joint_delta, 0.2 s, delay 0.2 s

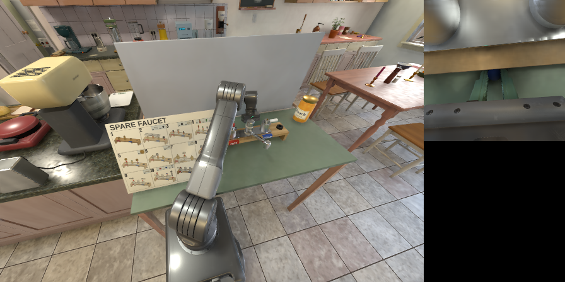R joints 33 70 40 -10 85 -31, 554 -444 17, -31 0 -95, 0 100 0, 21. Torso joints 540. Base. Head -14 46. Camera -89 -22 662, 68 -16 -72, -24 -97 0

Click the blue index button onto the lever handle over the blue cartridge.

R496480447501572491479 B500500500
